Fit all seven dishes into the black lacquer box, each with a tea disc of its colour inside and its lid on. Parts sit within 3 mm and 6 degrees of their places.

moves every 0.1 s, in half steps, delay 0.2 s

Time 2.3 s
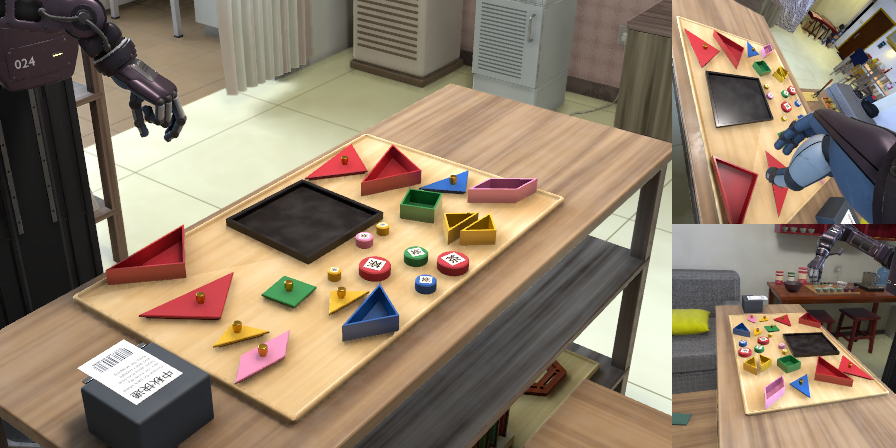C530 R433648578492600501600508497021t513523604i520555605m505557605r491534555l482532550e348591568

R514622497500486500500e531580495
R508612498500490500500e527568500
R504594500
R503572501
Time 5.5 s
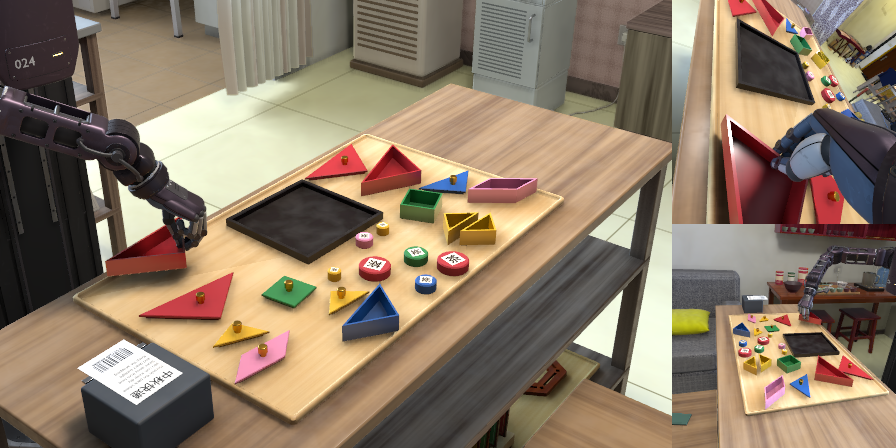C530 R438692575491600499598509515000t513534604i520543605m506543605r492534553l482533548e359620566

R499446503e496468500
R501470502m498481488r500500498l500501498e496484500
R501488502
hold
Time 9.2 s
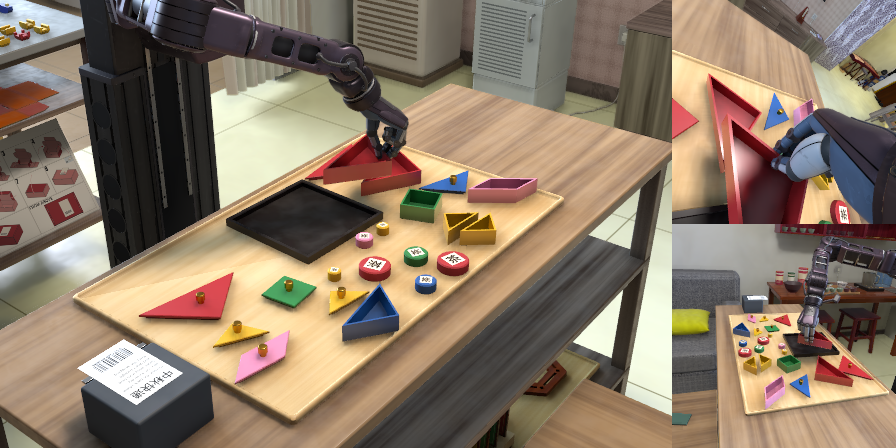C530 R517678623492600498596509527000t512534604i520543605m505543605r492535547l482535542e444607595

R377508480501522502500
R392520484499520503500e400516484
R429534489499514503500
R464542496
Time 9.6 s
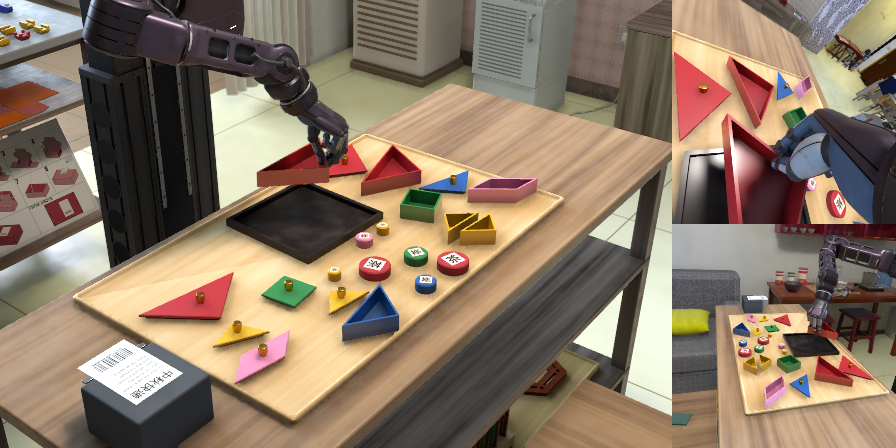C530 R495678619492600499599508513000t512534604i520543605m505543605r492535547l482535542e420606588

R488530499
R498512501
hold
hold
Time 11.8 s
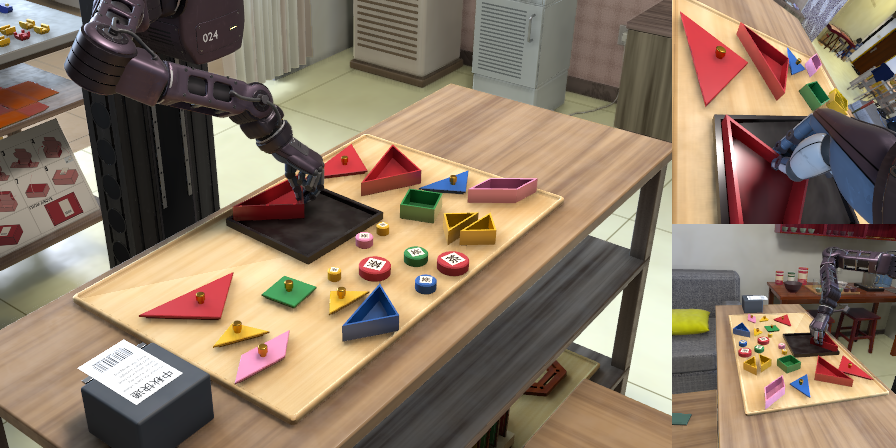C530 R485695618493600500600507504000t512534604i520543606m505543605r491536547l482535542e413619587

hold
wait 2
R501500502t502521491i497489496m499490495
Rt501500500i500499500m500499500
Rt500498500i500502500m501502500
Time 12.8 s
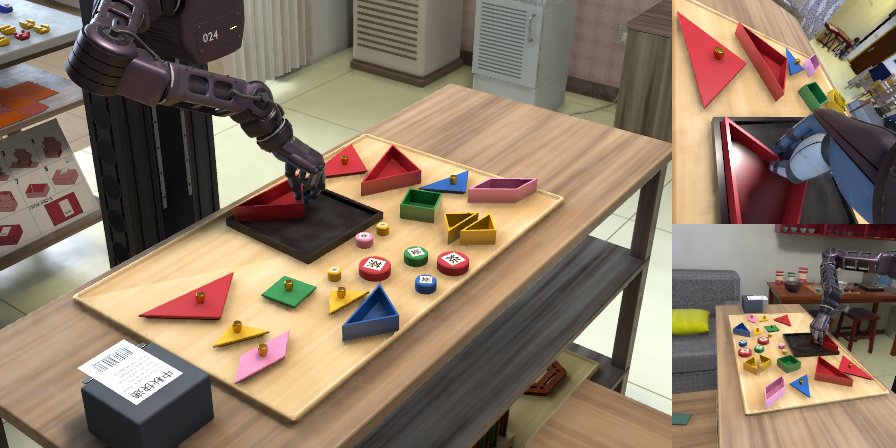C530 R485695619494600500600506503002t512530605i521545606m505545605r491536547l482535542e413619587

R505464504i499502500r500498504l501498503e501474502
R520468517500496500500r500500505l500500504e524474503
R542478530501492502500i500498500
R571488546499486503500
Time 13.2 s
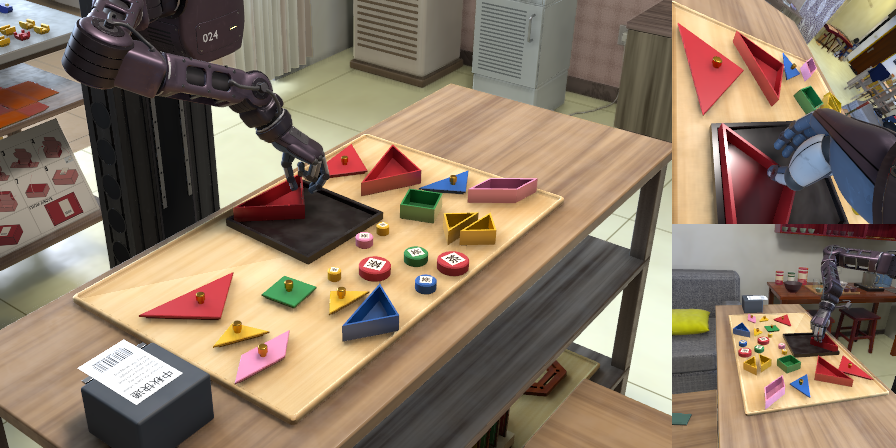C530 R485690619494600500600506503019t512524604i520556605m505554605r491534551l482533546e412616587

R592496560498480501500r500500502
R605500572500478500500l501500501e626490534
R608500574500478500500e625490546
R609498576500476500500
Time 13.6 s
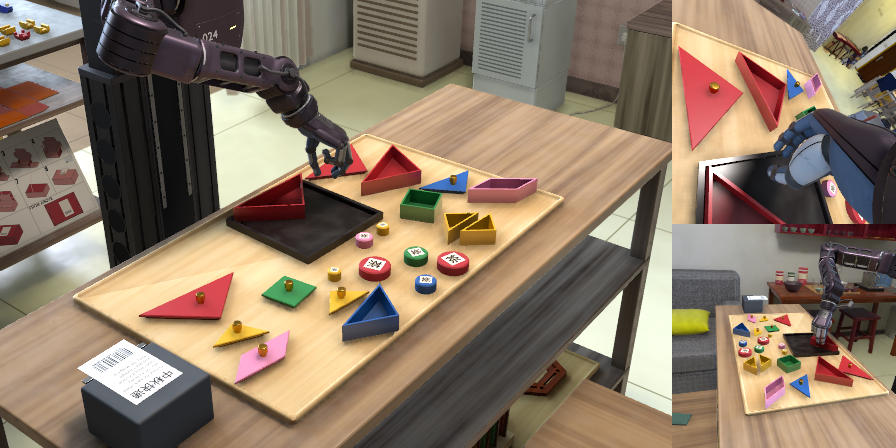C530 R498687627493600499599508512017t512524605i520554605m505554605r492534555l482533549e428613589

R607500575500476500500
R601498569500478500500
R593500562500480500500
R570510547500486500500
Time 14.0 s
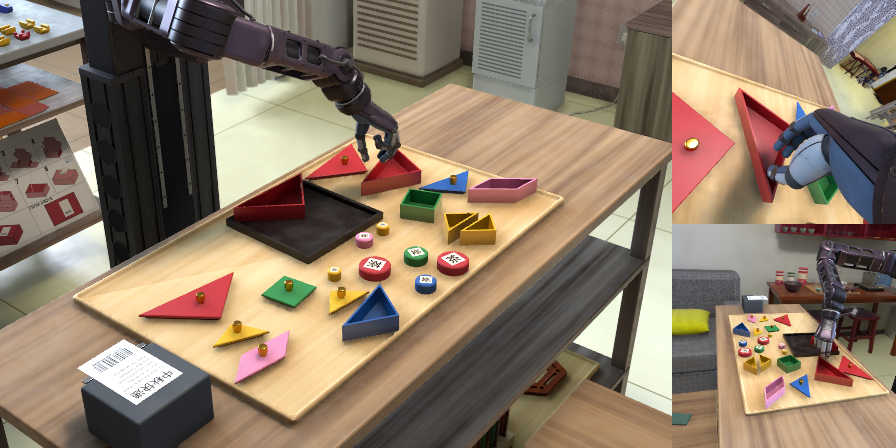C530 R519687642492600498596509528017t512524605i520554605m505554605r492534556l482533550e452611600

R542522530499492498500
R518518513499496498500
hold
hold
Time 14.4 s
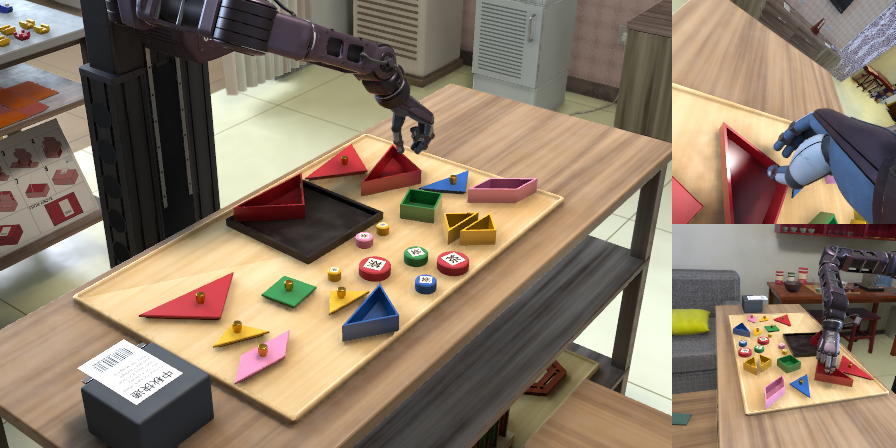C530 R533688651491600497592509538017t512524605i520554605m505554605r492534556l482533550e466615611

R498500501
hold
hold
hold
R498500501
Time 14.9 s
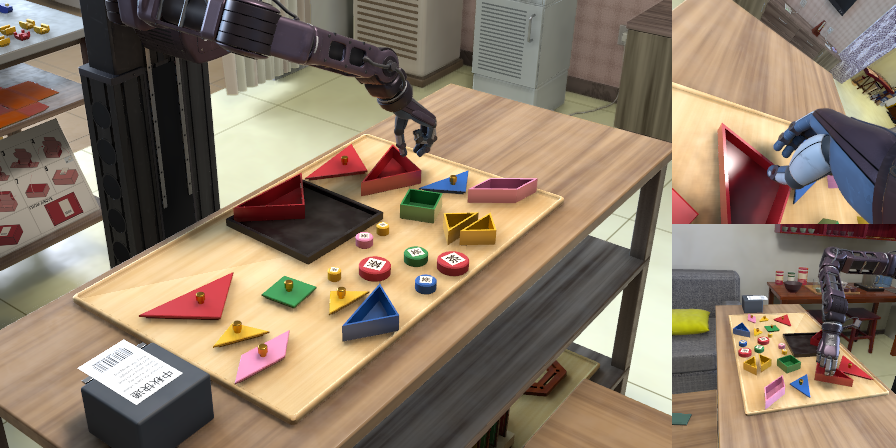C530 R535690652492600496592509539017t512524605i520554605m505554605r492534556l482533550e466616611

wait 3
R499516503t500505500i500495500m501495500
R499530503
R499536503t500505500i500494500m500495500
R501526502t500505500i500494500m500495500
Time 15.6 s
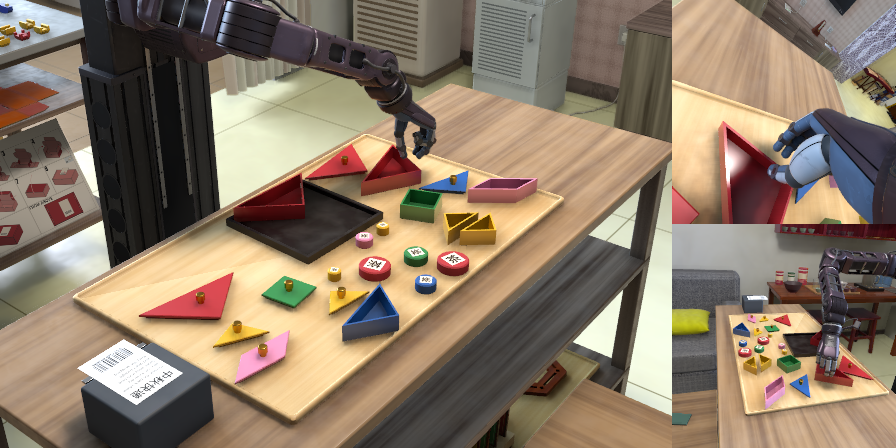C530 R534692652492600497592509539013t512526605i520552606m505552605r492534556l482533550e466617611

R499516503t500505500i500494500m500495500
Rt500505500i500494500m500495500
Ri500497500m500495500
Rt502515493i498492496m499494496r500500499l500500499
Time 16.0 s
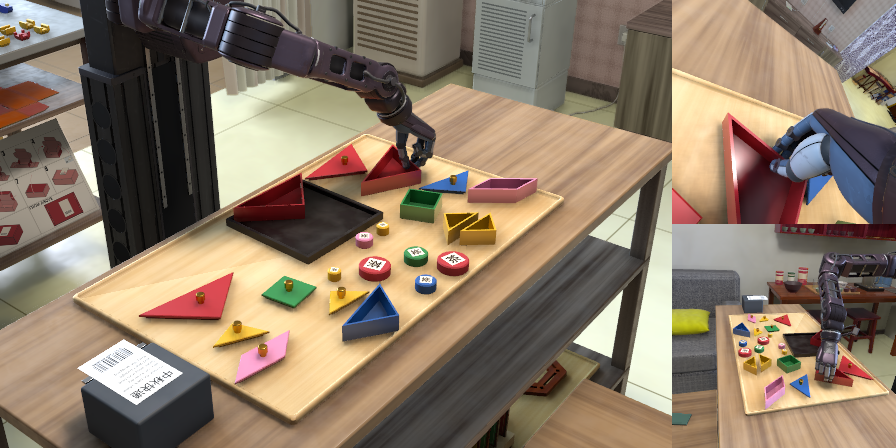C530 R535697652492600497592509538001t512531605i520545606m506546605r492534556l482533550e467621612

Rt504530483i495485492m498487491r500500497l500500498
R499494503t507539473i494480488m498483487
R499468503t506537475i493481489m498483489l500500498e494494492
R497440499500502500500t507537475i493482490m497482488r500500498l501500498e488474486
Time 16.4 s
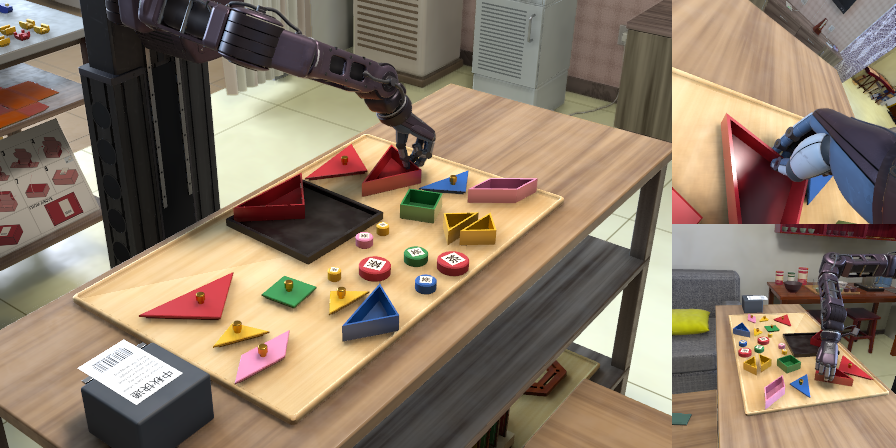C530 R535697652492600497592509538000t512533604i522542605m506544605r492534554l482533549e467621612

R486426487500518500500r500500498
R475430473500536500500r500500498l500500498
R465458462500550500500
R461480455498558501500r500500498l500500498
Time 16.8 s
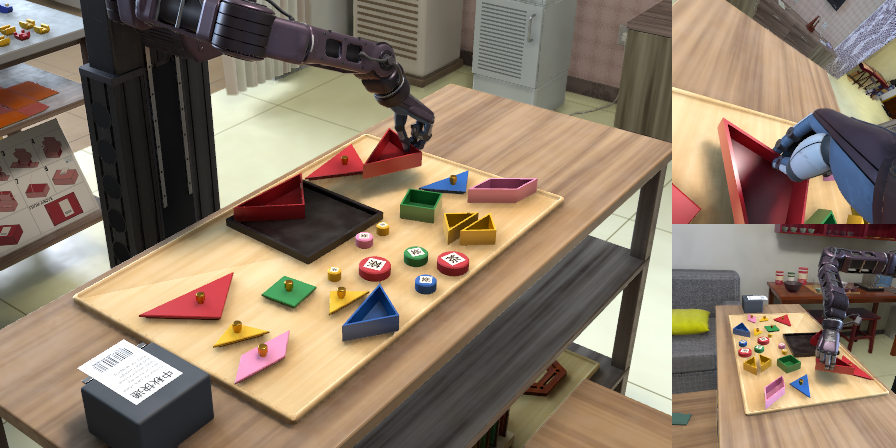C530 R533686650492600497595509531000t511534604i520543605m505544605r492534552l483533546e464616609

R457496452499560503500
R457498452500560500500r500500498l500501498e467498476
R458500454500560500500e472498481
R458500454500562500500e477496485
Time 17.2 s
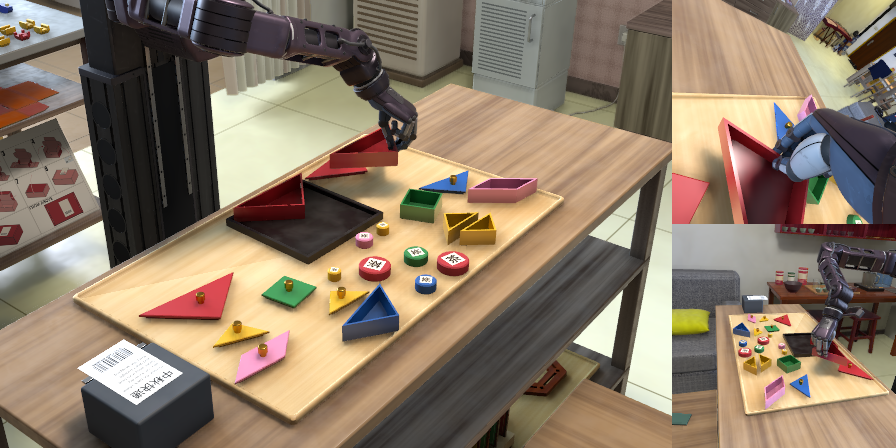C530 R525682641491600501599509493000t511534604i520543605m505544605r492534550l482533544e457612603

R459498456501560502500i495481489r500501499l500501499e480496488
R458498454501560502500e481490490
R458498454498560501500e485486492
R458498454498560501500e493476499
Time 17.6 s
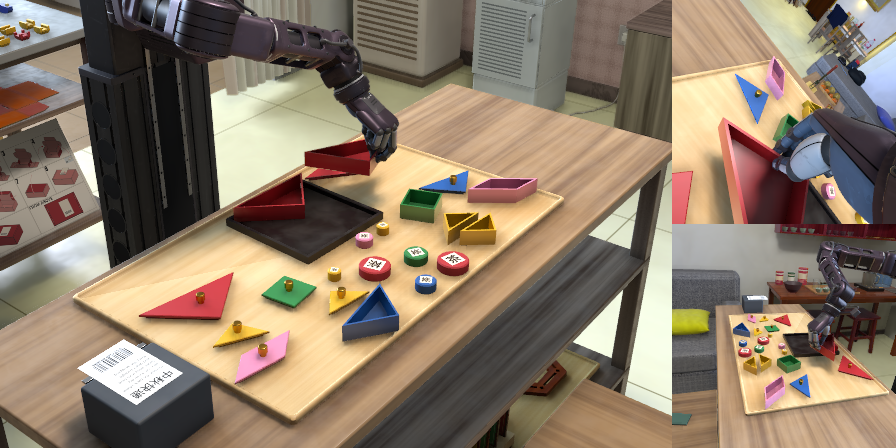C530 R518682632492600504590509457000t511534604i520543605m505544605r492534548l482534543e451612599

R457498457500560500500r499501499e495464503
R458498454500560500500e500456509
R456500455501560502500e500460509
R458498454499560503500e499466507
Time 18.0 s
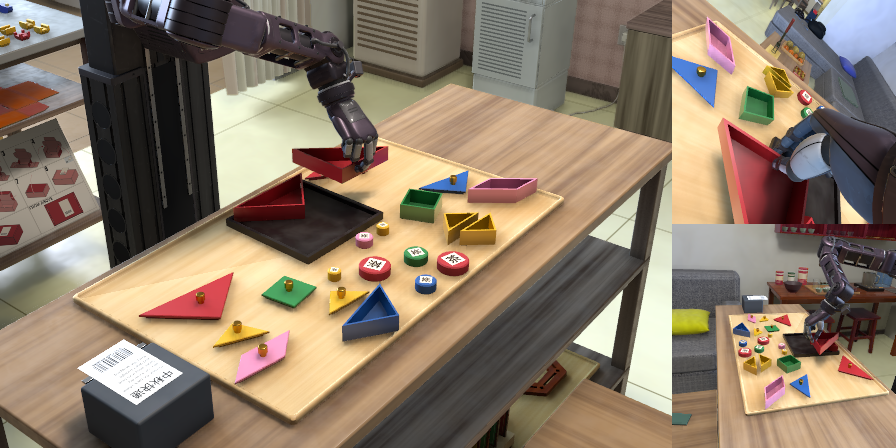C530 R508682621495600507560509421000t511534604i519543605m505544604r492535547l482535543e449607598

R460498458499558503500e500468509
R464500460498554501500e499476507
R471508470500542500500e498494501
R481518481500528500500
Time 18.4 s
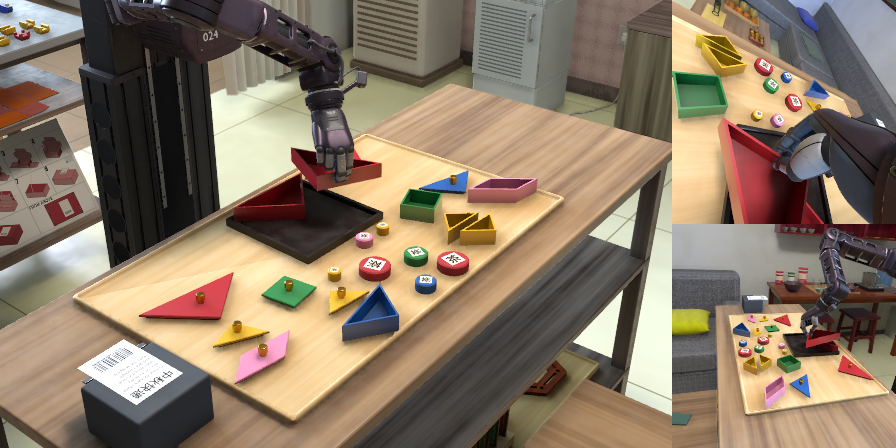C530 R501682613497600509528509405000t511534604i519543605m505544605r491535547l482535543e448600600

R489516492
hold
hold
R499498503
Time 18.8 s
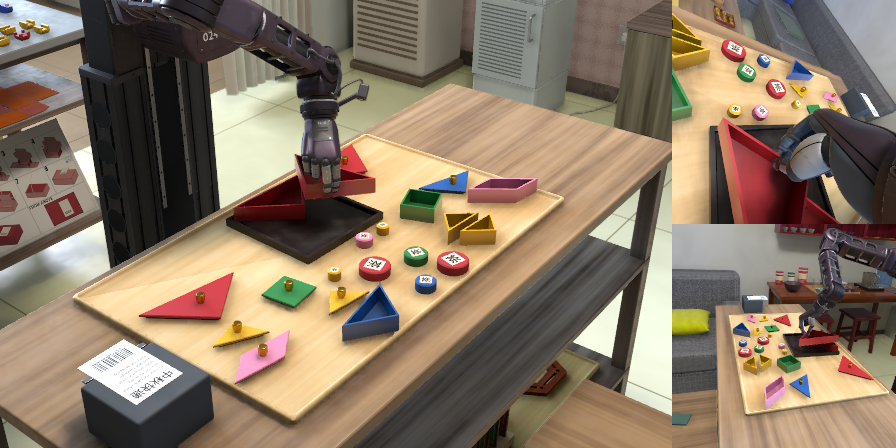C530 R497685608500600509507509401000t511534604i519543605m505544605r491535547l482535543e448600599

hold
R501502502500506500500
R502506504500514500500e513504507
R503512505499516498500e521500514
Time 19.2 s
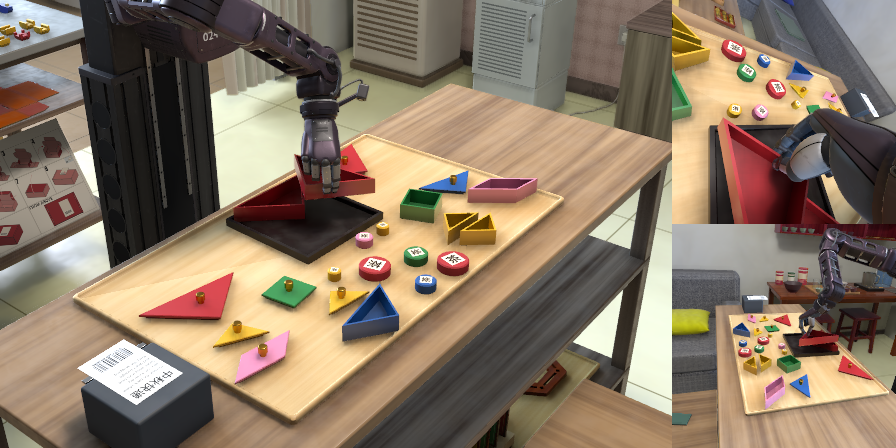C530 R497685608499600509507509401000t511534604i519543605m505544605r491535547l482535543e448600599

R502518504499514498500e524498517
R499522503499510498500
R498524501t509537476r500501500
R496524500
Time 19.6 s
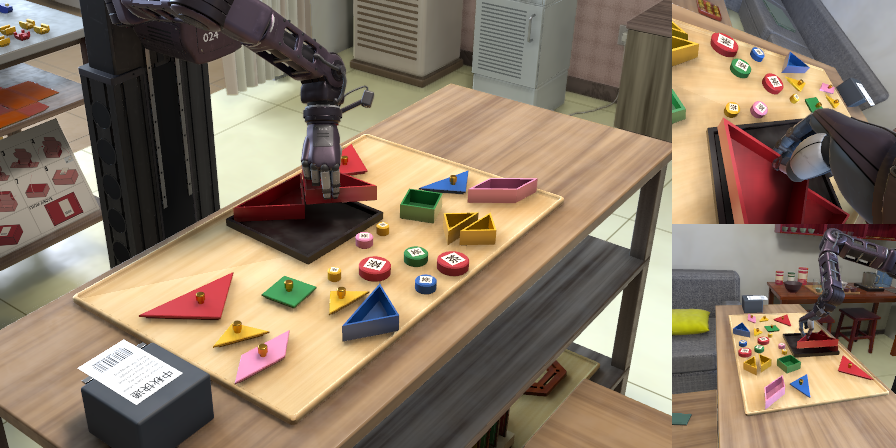C530 R497689608501600508497508400000t511534604i519543605m505544605r491535547l482535543e451600602

R496522502
R497518504
R500514504
R500510504
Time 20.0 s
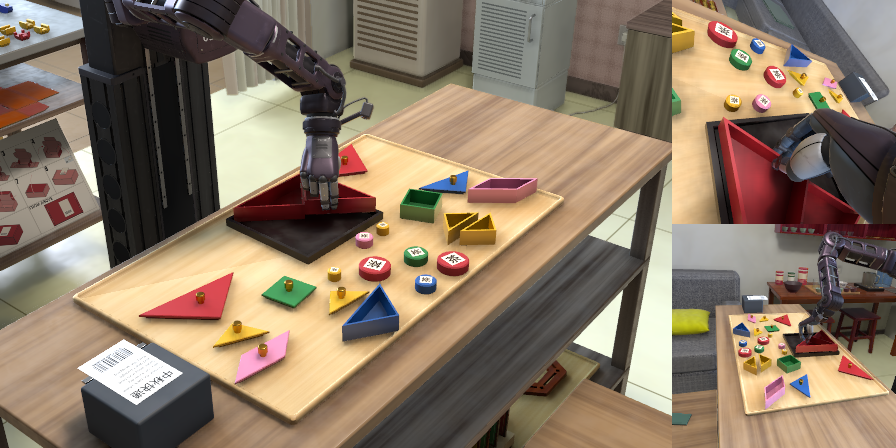C530 R497694608501600508496508400000t512534604i519543605m505544604r491536547l482535543e453604602

hold
R499500503
hold
hold
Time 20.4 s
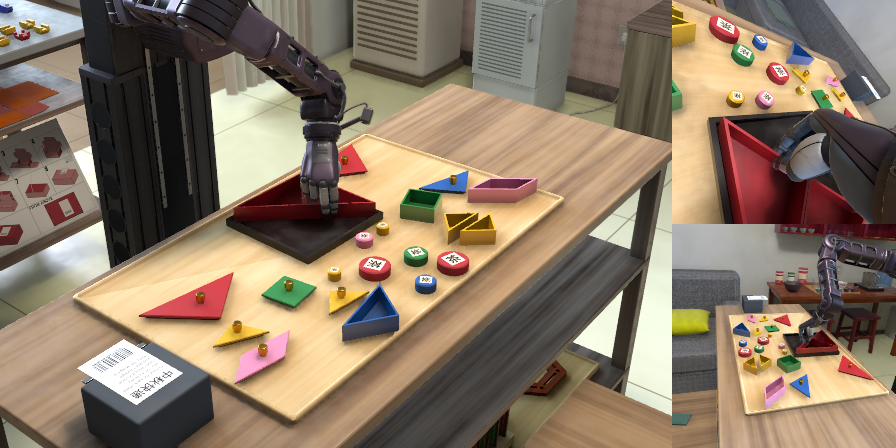C530 R497696608502600508496508400000t512534604i519543605m505544604r491536547l482535543e454606602

R499500503t504521491i498490496m499490495
Rt499500500i500499500m500499500
Rt500498500i500502500m500502500
Rt500497500i499504500m500504500
R501492502t501492500i499510500m500509500r500500501l500500501
R501480502t501492500i500511500m500509500r500500503l501498503
R499468503t501495500i500507500m500506500r500499503l500499503
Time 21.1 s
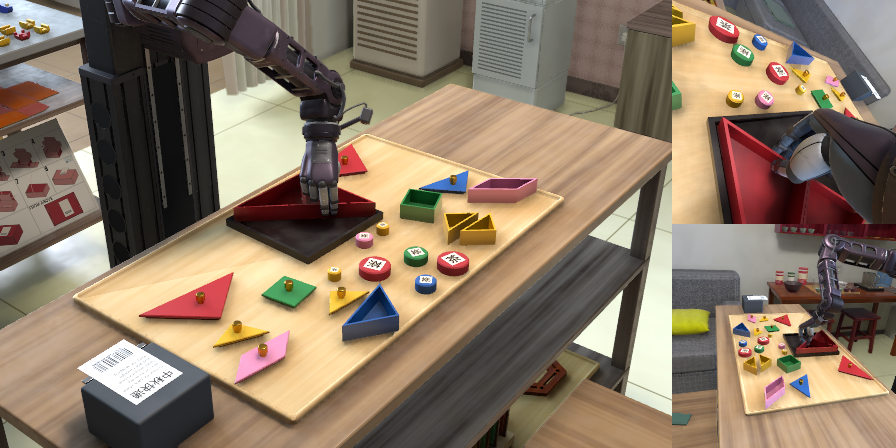C530 R496696608502600508496508400002t511531604i520545605m506546605r491536547l482535543e454606602

R502462504498500501500m500502500r500498505l501498503
R512464501496490500500r500498504l500499504e496470505
R521472498496478500500r500500503e502476508
R536482495493464499500r500500502e507486510
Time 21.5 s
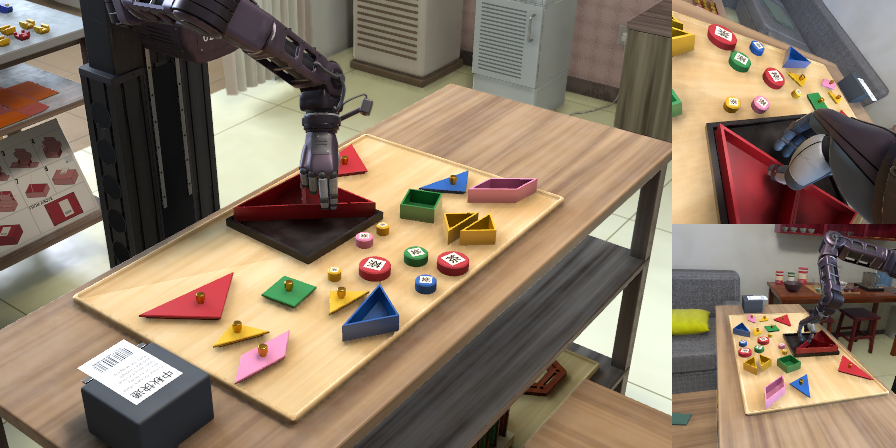C530 R497691608502600508496508400018t512524604i520554605m506555605r491535551l482534546e452602601

R547492491488456499500r500500502l501500501e509492509
R554498490488450499500l501500501e505506502
R556500491487446497500e494522489
R555500489488444495500l500500501e482536478
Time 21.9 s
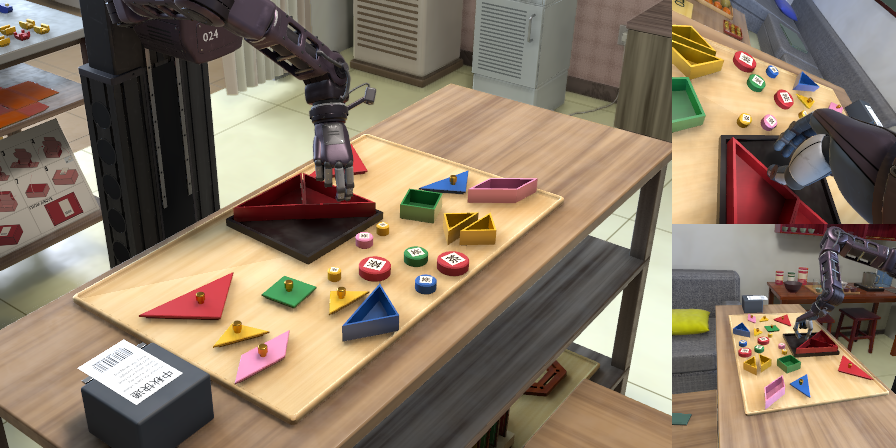C530 R503687606500600503518503402018t513524604i520554605m506555605r491534554l482533549e453599603

R554500490490446494500e478542475
R554498490489446492500e473546474
R554498490491446491500e475544477
R553500489491444491500e470546477
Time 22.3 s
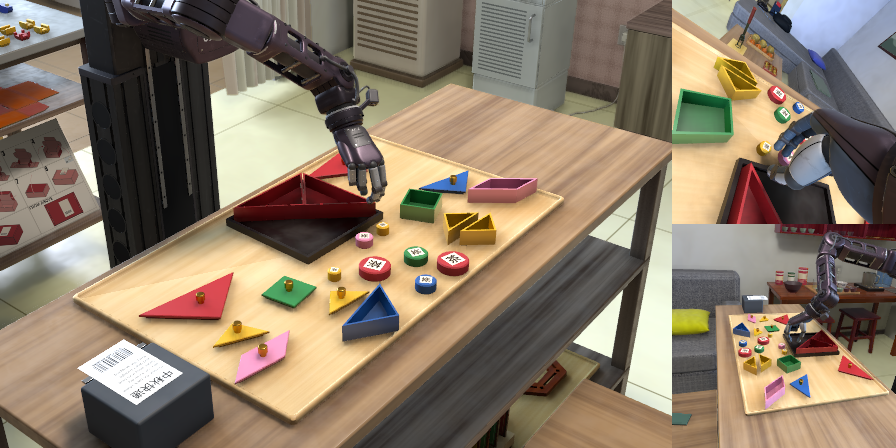C530 R515687604503600496553495415018t513524604i520554605m506555605r491534555l482533550e451605600

R554500488493444490500e478536484
R554500488492444488500
R554498488494446488500
R554500488495446487500
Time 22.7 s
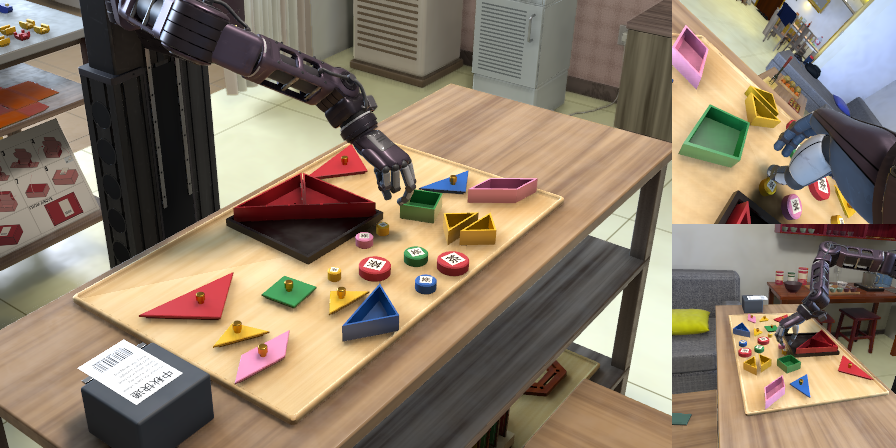C530 R526687601510599493580487442018t513524604i520554605m506555605r491534555l482533550e447613596

R554502488498446488500
R551502489498448488500
R546500489499454489500
R537508492498464492500
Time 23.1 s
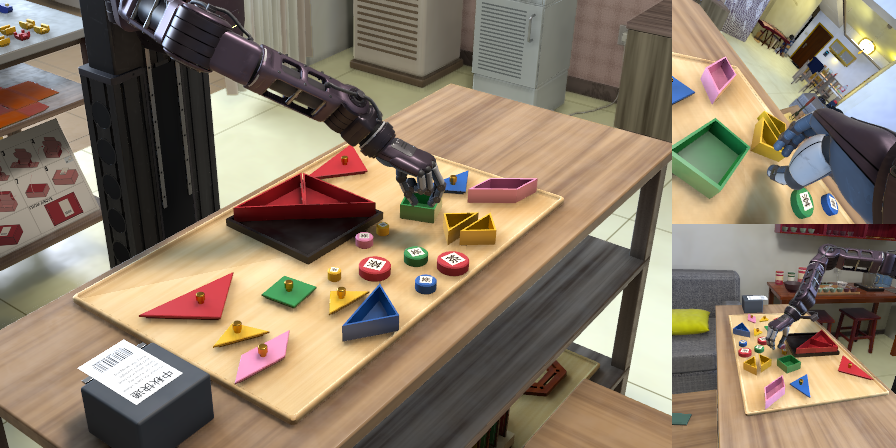C530 R537687598520598495595479476018t513524604i520554605m506555605r491534555l482533550e449615597

R525516496499476494500
R510516502500488496500
R503506501
hold
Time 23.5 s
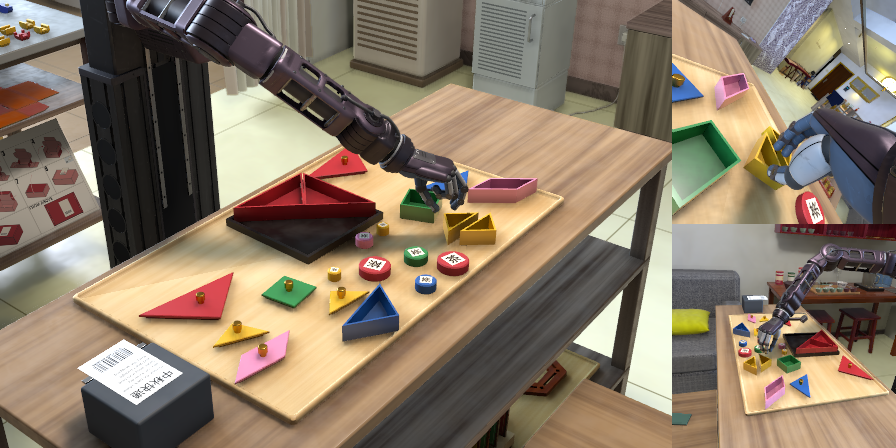C530 R545689597527596500596473501018t513524604i520554605m506555605r491534555l482533550e457615603

hold
hold
hold
R499516503t500504500i500495500m500496500
R499532503
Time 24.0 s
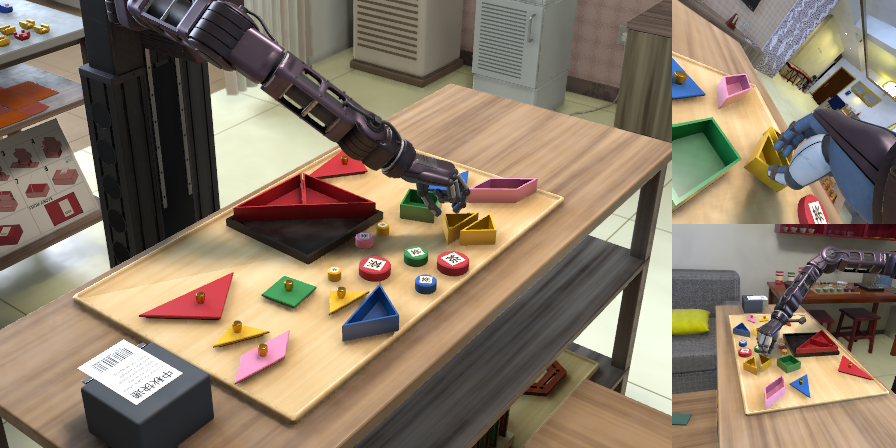C530 R545690596528596501596472503018t513524604i520554605m506555605r491534555l482533550e457617603

R499534503t500504500i500495500m500496500
R499526503t500504500i500495500m500496500
R499514503t500504500i500495500m500496500
Rt500504500i500494500m500496500
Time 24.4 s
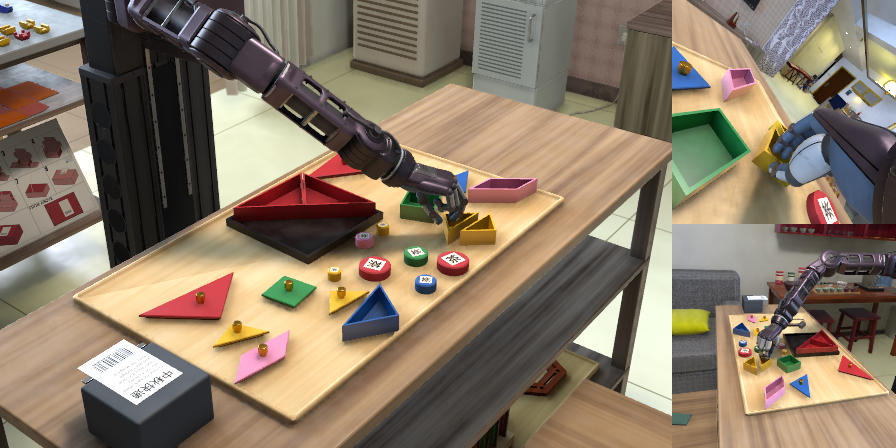C530 R545695597528596501596472503010t513528604i520550605m506551605r491534555l482533550e458621603

Rt500504500i500495500m500495500
Rt500504500m500495500
Rt500501500m499500500
R501494502t502517493i497490496m499494496r500500499l500500499
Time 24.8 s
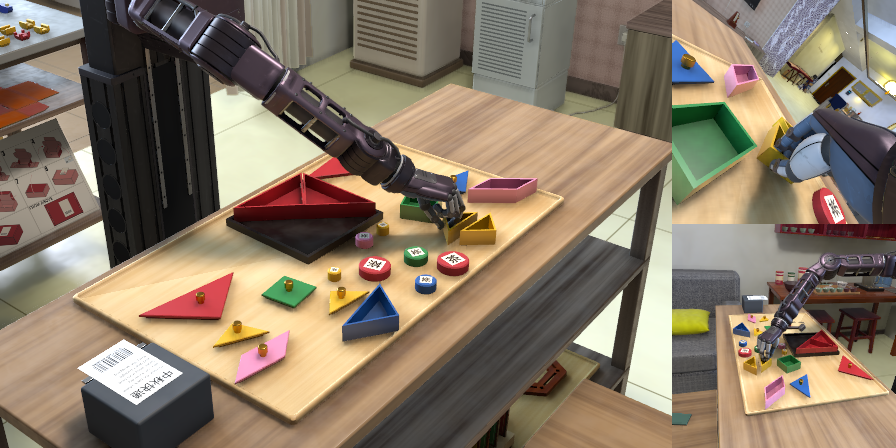C530 R545697597528596501596472503001t513531605i520545606m506546605r491534555l482533550e458623603

R501474502t504531483i495484492m498488492r500500497l501500498
R496446502t506538474i494480488m498482488
R475428504t506536475l501500498
R448428509500498500500t507536476i493479489m496481488r500500498l501500498
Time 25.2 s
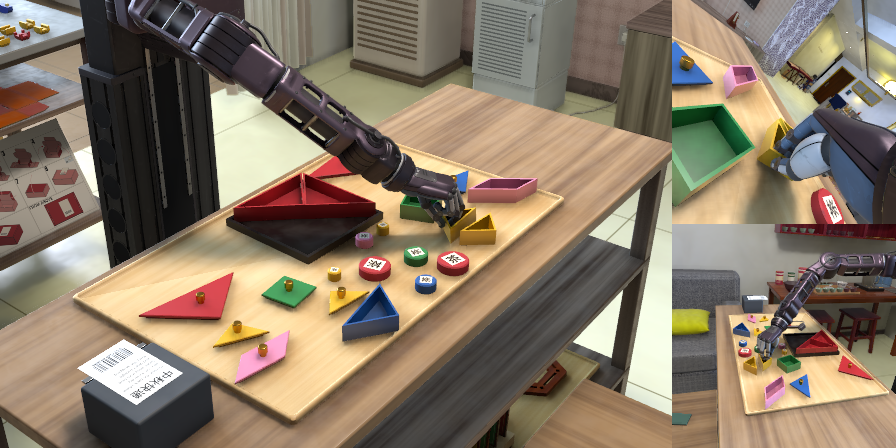C530 R545695597528596501596472503000t512534604i520543606m507545605r491534554l482533549e458621603

R414452513r500500498
R389480517500496500500r500500498l500500498
R376496517e375504450
R376500517501496502500i493479488r500500498l500500498e380506463
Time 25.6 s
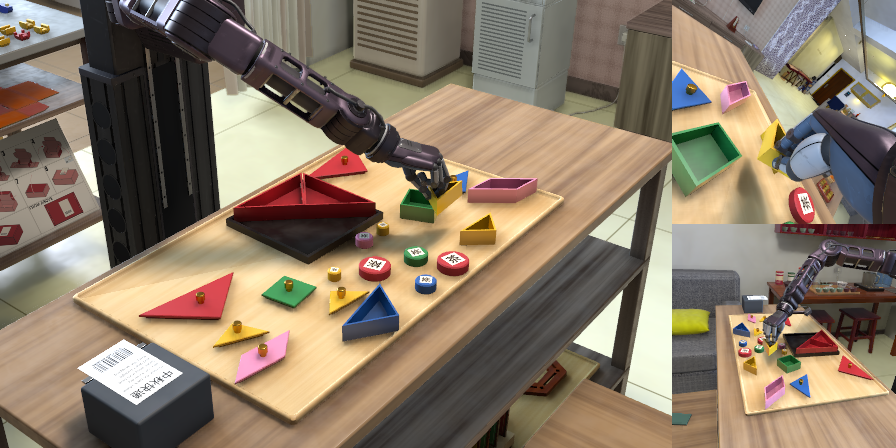C530 R536683598528596501596472503000t512535603i520543606m505545605r492534552l483533547e446611596

R385498517e386502476
R396502518501496502500e395506485
R423512513r500501498l500501499e427514493
R453522509e458520497
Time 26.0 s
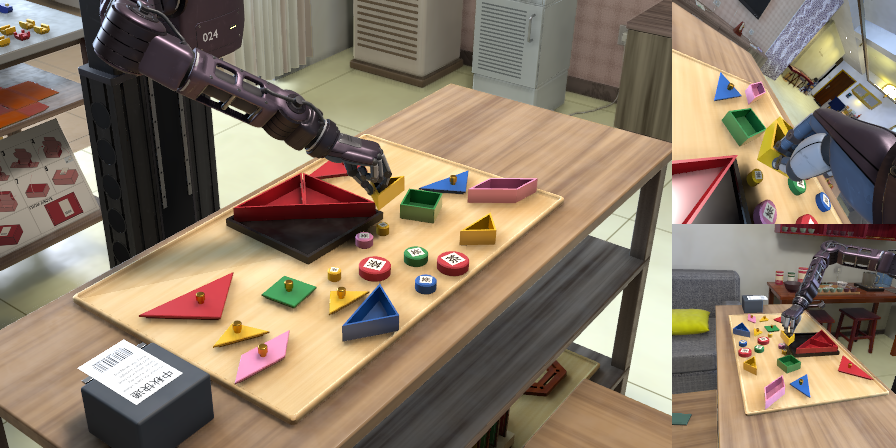C530 R512682600528596501596472505000t512535604i520542606m505545605r492534550l482533545e421612588

R478520505e484514499
hold
hold
hold
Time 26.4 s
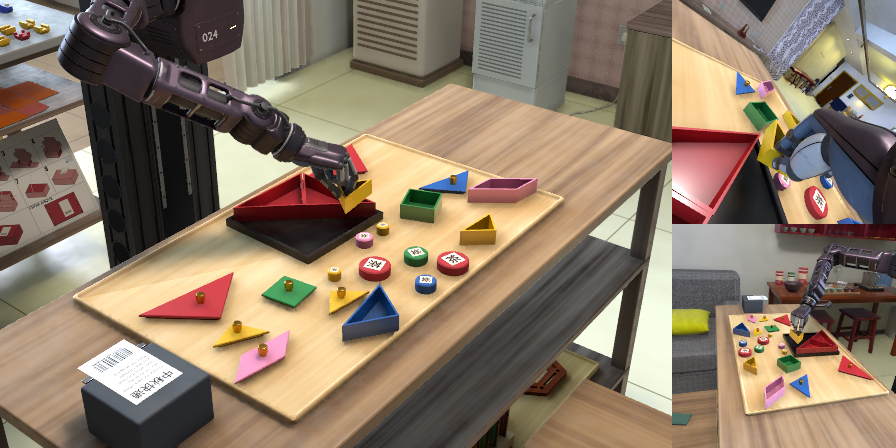C530 R501685602528596502596472506000t512535604i520542606m505545605r492535548l482534544e411615587

R501504502500508500500
R499510503501514497500
R499514503501518497500
R499516503501516497500
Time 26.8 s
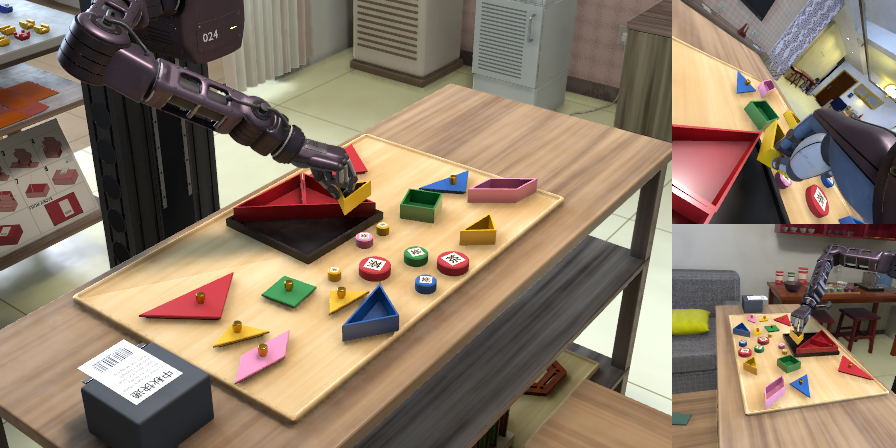C530 R501685602527596502596473505000t512535604i520542606m505545605r492535548l482534544e411616587

R499522503499510498500t508536476m498480487r500501499l500501499
R501526502
R501524502
R500522504
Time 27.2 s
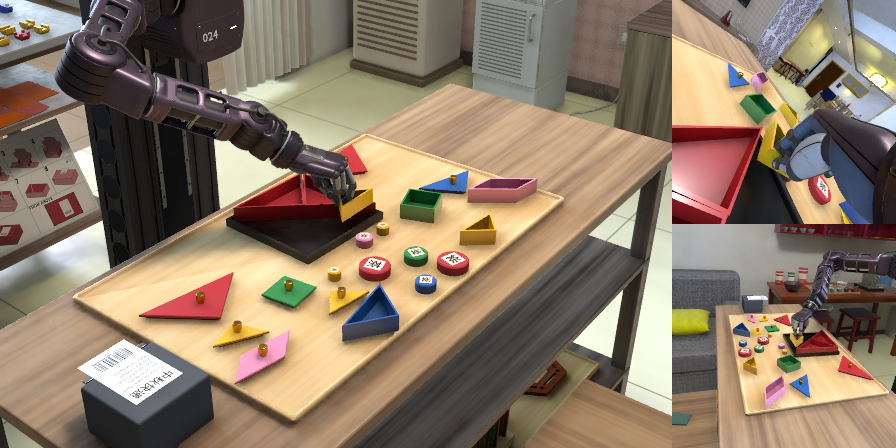C530 R501688602529596499596471495000t512535604i520542606m505545605r492535548l482534544e408623587

R503518505
R505514506
R507510505
R507508505
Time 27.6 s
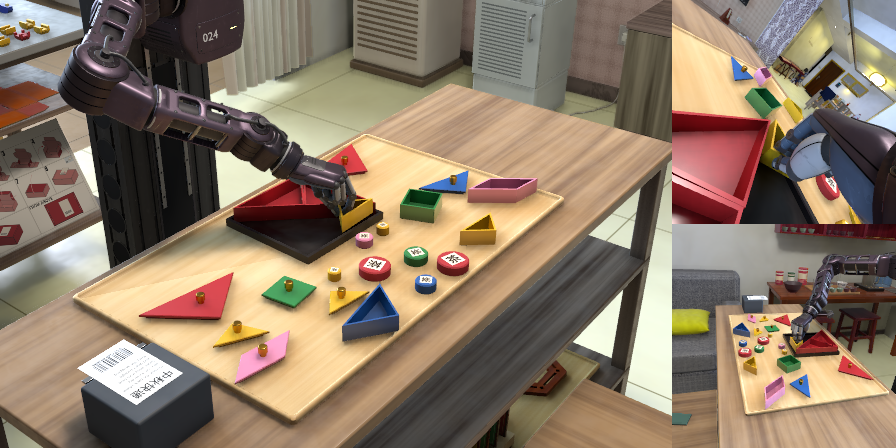C530 R501694602529596499596471495000t512535604i520542606m506545605r492536547l482535543e409628587

hold
R502502504
hold
hold
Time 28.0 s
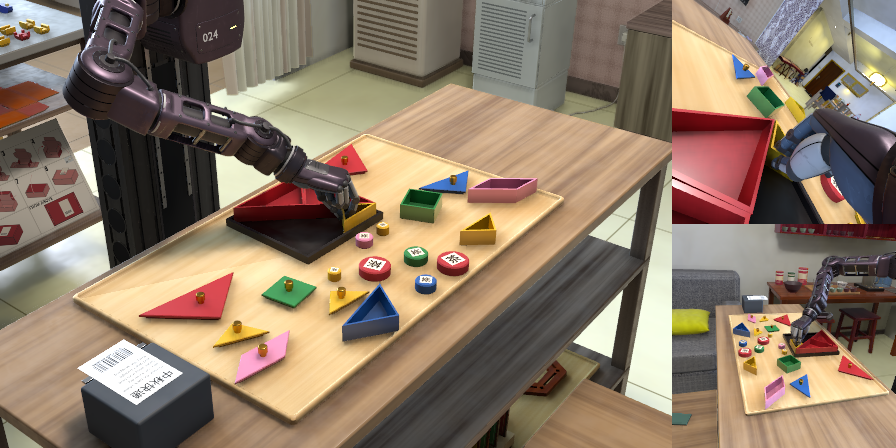C530 R502696603529596499596471495000t512534604i520542606m506544605r492536547l482535543e410629587

Rt504520491i496489495m499489494
R501502502t501500500i500499500m500499500
Rt500498500i501502500m500502500
Rt500496500i501504500m499504500
R501494502t500491500i501511500m499509500r500500501l500500501
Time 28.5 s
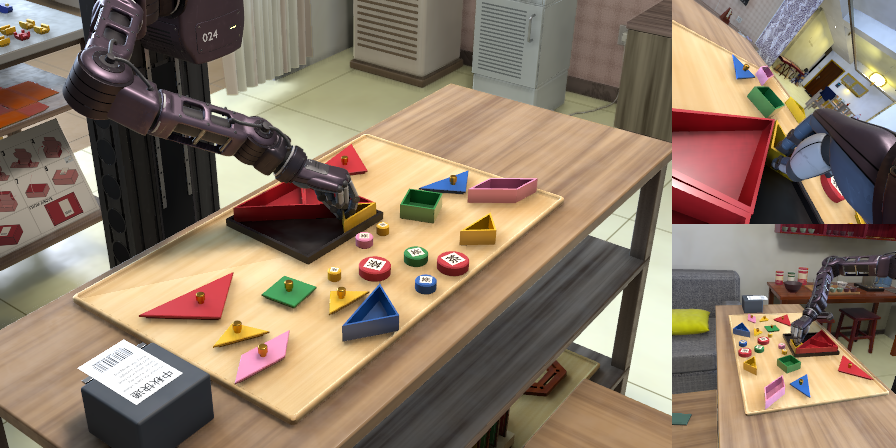C530 R502696603529596499596471495000t512533604i518543606m508545605r492536547l482535543e410629587

R501480502t501491500i501514499m499508500r500497503l500499504
R499468503t501495500i501512499r500499505
R503462505500502500500i500503499r500499503l500499502
R517464511500506500500t500501500r500500502l501499503
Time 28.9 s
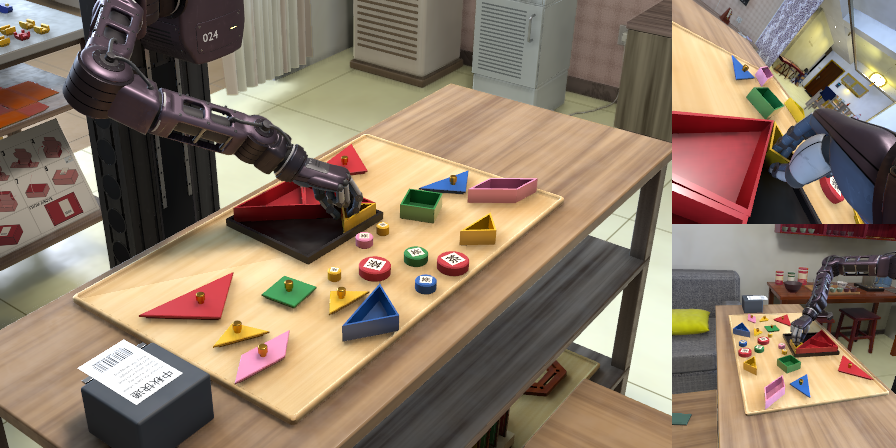C530 R502694603529596499596471495014t512525604i520551606m506553605r492535548l482534544e410628587

R539472523500510500500r500500502
R569484538499518503500e577500505
R593494549499526503500r500500502l500500502e609512515
R602496553498528501500e619520526
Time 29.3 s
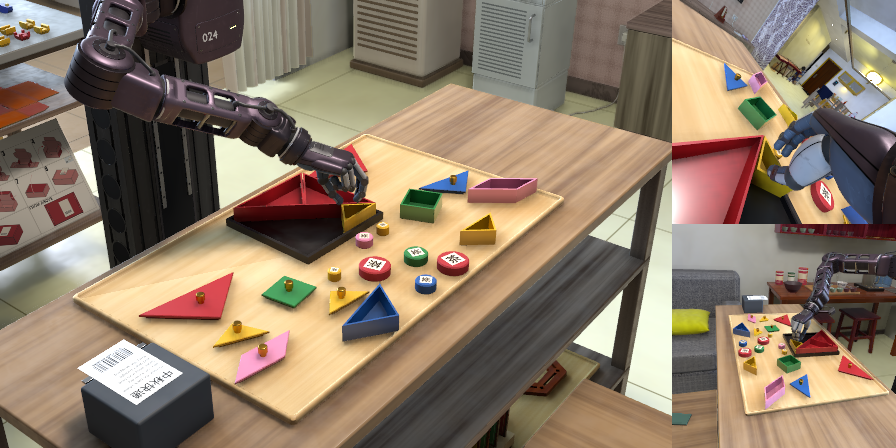C530 R506688605529596498595471491018t512524604i520555605m506555605r492534552l482533548e413625587

R595500552500526500500r500500502e612522534
R566512540500520500500
R541520526500512500500
R517516511
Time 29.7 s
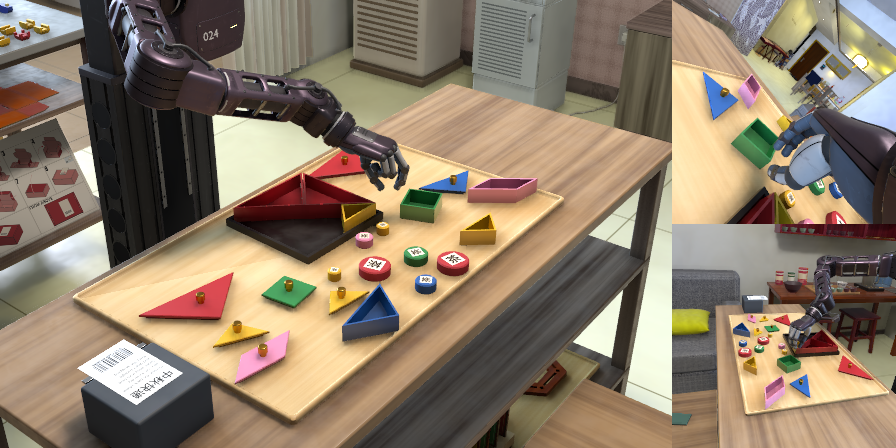C530 R524687614526596493593473475018t512524604i520555605m506555605r492534554l482533550e435628592

R506506503499502498500
hold
hold
hold
